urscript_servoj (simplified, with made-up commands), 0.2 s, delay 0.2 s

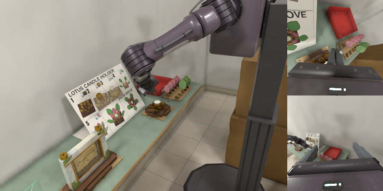R joints 73 127 -118 98 36 65 -86, 311 -530 397, 81 58 -12, 56 -82 -13, 110. L joints 61 48 -104 97 -14 1 -77, 469 41 123, 26 -69 -67, -47 -70 54, 2. Torso joints 879. Base. Camera -143 983 713, 51 -71 -48, -84 -54 -9
right: servoj([1.2804, 2.2166, -2.0515, 1.7137, 0.6216, 1.1353, -1.5030])
right: rq_move(0)
left: servoj([1.0576, 0.8350, -1.8107, 1.6922, -0.2370, 0.0252, -1.3432])
left: rq_move(250)
set_torso([0.879])
set_base([0.000, 0.000, 0.0000])

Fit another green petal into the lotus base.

right: servoj([1.2831, 2.2160, -2.0532, 1.7105, 0.6217, 1.1371, -1.5019])
left: servoj([1.1005, 0.7713, -1.8402, 1.2172, -0.3367, 0.7662, -1.4902])
left: rq_move(254)
set_base([0.000, 0.000, 0.0001])
